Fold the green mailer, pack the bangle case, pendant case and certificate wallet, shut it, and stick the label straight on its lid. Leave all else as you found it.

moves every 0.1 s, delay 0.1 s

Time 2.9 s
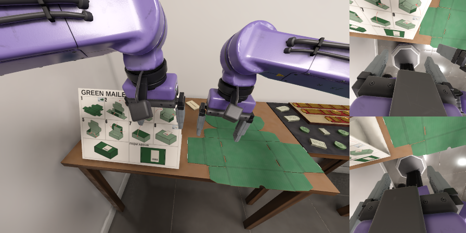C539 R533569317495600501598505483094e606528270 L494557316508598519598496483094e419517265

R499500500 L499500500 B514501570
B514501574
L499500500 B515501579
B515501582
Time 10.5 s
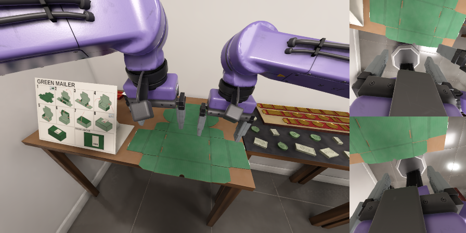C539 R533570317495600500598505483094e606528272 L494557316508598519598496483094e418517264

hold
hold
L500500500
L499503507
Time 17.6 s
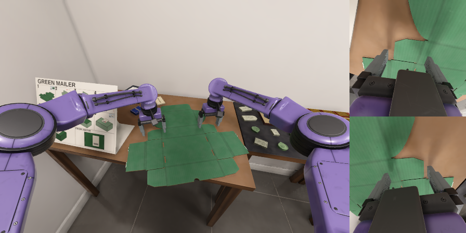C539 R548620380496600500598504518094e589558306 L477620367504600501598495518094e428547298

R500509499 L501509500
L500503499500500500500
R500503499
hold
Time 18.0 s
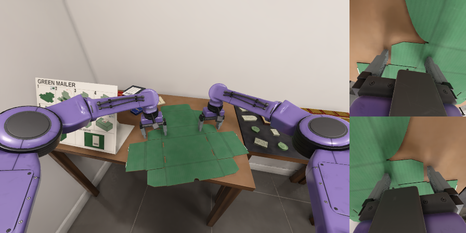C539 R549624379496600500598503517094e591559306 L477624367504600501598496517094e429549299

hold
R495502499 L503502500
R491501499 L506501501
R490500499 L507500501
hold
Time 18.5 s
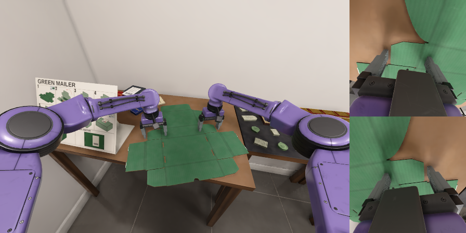C539 R548624379497600500598503517094e590559307 L478624367503600501599497517094e430549300

R497498500 L502498501
R498495500 L502495501
R497490499 L502490501
R496486499 L503485500
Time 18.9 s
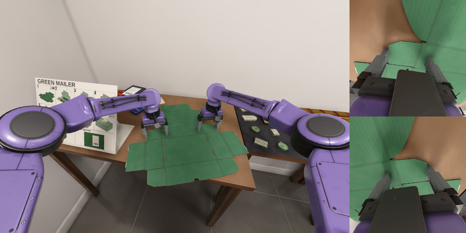C539 R546623379497600500598503517094e589559306 L479623367504600501598496517094e431549299

R495482499 L505482500
R493481499 L507481501
R491481498 L509481501
R490482498 L510482501
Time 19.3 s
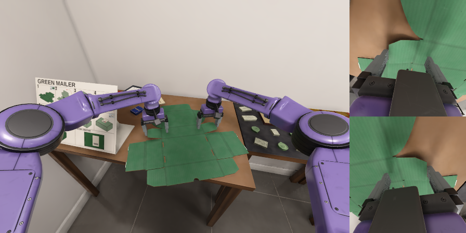C539 R545617379497600500599503517094e588555306 L480617367504600501598496517094e432546299

R491488498 L509487501
R494494499
hold
hold
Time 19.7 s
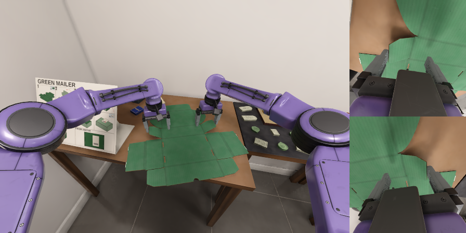C539 R543613378497600500599503517094e587554306 L482613368504600501598496517094e434546299

hold
R507510501 L492510499
R515519503e511512500 L485519499e483507501
R514526503 L485527499
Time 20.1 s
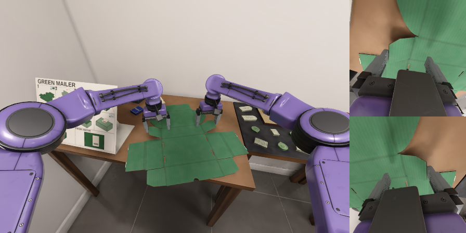C539 R545616379496600500598503517094e588555306 L480616368504600501598496517094e432546299

R506525502 L493525500
R498515499500500501500 L501515500
R495504498500501502500 L506503500500500498500
R494490498499500505500 L507490501501500495500
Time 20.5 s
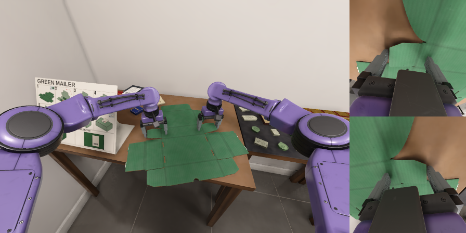C539 R546622379496600500598504517094e590558306 L478622367504600501598496517094e430549299

R493481499499500508500 L507481501502500492500
R490474499498500511500 L510475501502500489500
R486472498498500513500 L513472502502500487500
R482472497497500514500 L518472502502500485500
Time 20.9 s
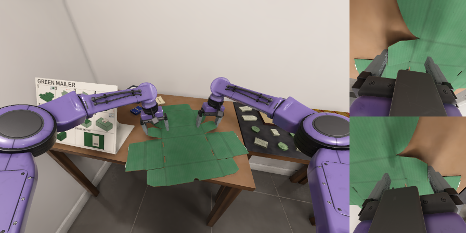C539 R544616379486599498598514516094e590557306 L481616368514599503598486517094e428547298

R479475496498500515476e504500499 L521474503502500485476
R479479496498500515500e505504500 L521479503502500485500
R480486497498500515460 L520486503502500486460
R481496497498500512475 L519496503502500487475
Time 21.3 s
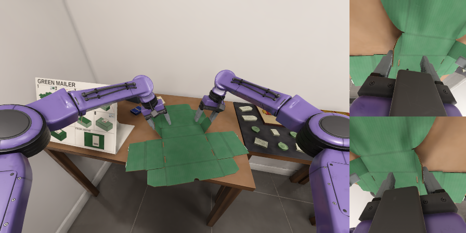C539 R537608377469595496594531516057e592557305 L488608369531595505594469516056e424547297

R480505497498500510480 L519505503502500490486e495512504
R478514496 L522514504
R477520496499500504497 L523519504501500497497
R478524496 L522524504
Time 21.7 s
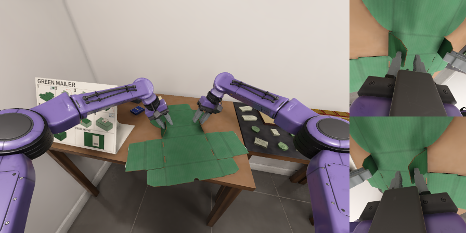C539 R529610376459591493590542515030e592560306 L496610370541591507590458515030e425551299

R483525498 L518525503
R488522498 L512522502
R492517499 L508517501
R496510499 L504511500
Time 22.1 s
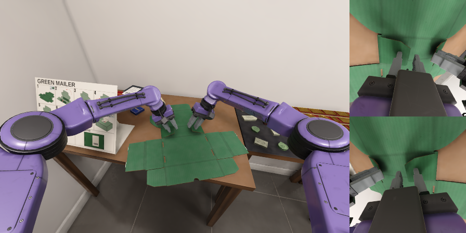C539 R524618375458591493589542515030e590563307 L501618371542591507589458515030e428554301

hold
hold
hold
R508486501501500495505 L492485499499500505505
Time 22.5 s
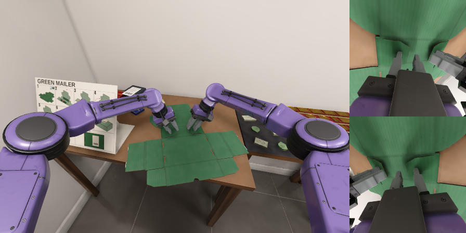C539 R524619375458591493589542515030e590563307 L501619371542591507589458515030e429555302

R517472503502500490510 L482472498498500510510
R532468506503500485500e498480495 L467467496498500514500e499479491
R542476503503500484514e504484494 L459476489498500515515
R539491485502500486500e521486486 L467491473498500514500
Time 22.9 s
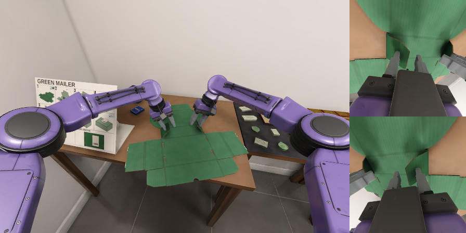C539 R533610377472596496594529516054e590557306 L492610370529596505594470516055e428548299

R530501463501500488515e535485477 L483502455497500512514
R523508445501500490500 L496508440498500511500
R520509438501500490510 L500508434498500510510
R521511438501500492500 L499511434498500509500e489474478
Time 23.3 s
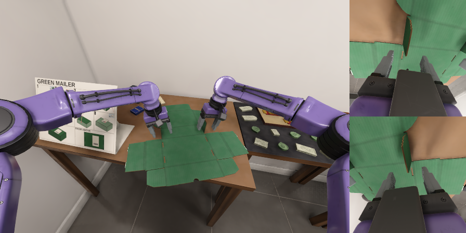C539 R542611364483599498597517516079e599553300 L488611355517598503597483517078e424541294

R521513439500500493508e538498466 L497513436498500507508e489478479
R524514441500500494500e538505465 L495515436498501506500e488481479
R525515441500500495507e537510464 L494515436498501505507e489482479
R526515442500500496500e536514462 L493515435498500504500e490483479
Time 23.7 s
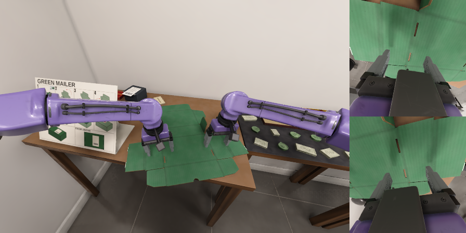C539 R551616341492600500598507516094e617553285 L487616330508600502598492516094e419531284

R524516445500500496500e532517463 L493515440499500504500e492485481
R517517463 L494516459
R508517483 L497517481
R500514498 L500514498
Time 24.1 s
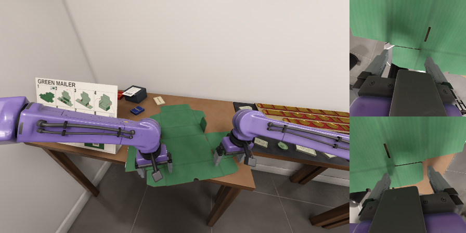C539 R557621327496600501599504516094e625557276 L485621315504600502599495516094e417527280

R495509501 L503509503
R493503500 L506503502
R492501499 L508500500
R493501499 L506500501
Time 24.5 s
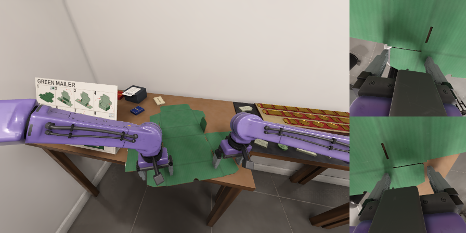C539 R556624327497600500599503516094e624557277 L486624315504600501599496516094e419528281

R495500500 L503500501
R497498500 L501498501
R497495500 L501494500
R497490500 L502489500
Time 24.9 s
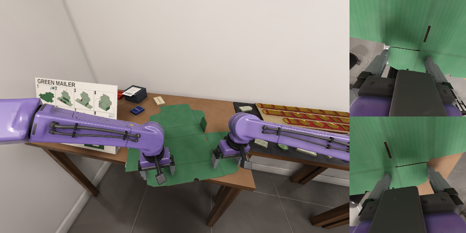C539 R555624327497600500599503516094e623556277 L487624315504600501599496516094e420528281

R496486499 L503486500
R495483499 L505483500
R493482499 L507482501
R491481498 L509481502e501497497
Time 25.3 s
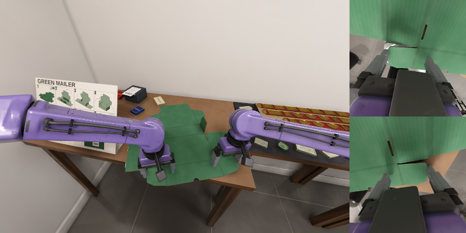C539 R554619327497600500599503516094e623555277 L488619315504600501599496516094e420526280

R490483498 L510482502e501498499
R492488499 L508488501
hold
R497499500
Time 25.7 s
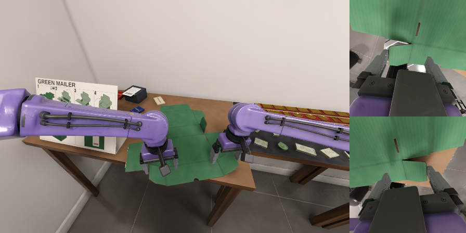C539 R552614326497600500599503516094e621552277 L490614316503600501599497516094e421525279

hold
hold
R507510501 L493510498500499499500
R514519502500499501500 L485519495
R514526502e510519496 L486526495
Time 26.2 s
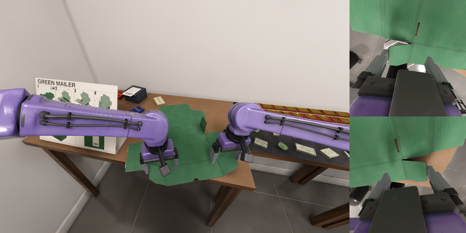C539 R553615326497600500599503516094e623553277 L489615316504600501599496517094e419526279

R506524501500499501500e506515500 L493524497
R498515499 L501515499500500499500
R494504499499500502500 L505504501500500498500
R493491498499500505500 L507491501501500495500
